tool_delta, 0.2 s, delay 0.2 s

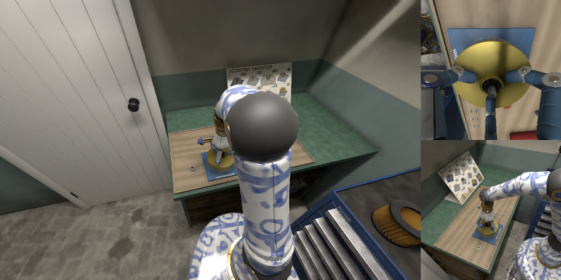R 50 571 442, 0 100 0, 29 0 96, 47, tips 0 -31 132, 28 16 133, -27 16 133. Base. Head -8 47. Camera 645, 0 73 69, 100 0 0

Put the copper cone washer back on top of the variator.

R499501473500500500495t500503500i497498500m504498500 B500500500 E500500
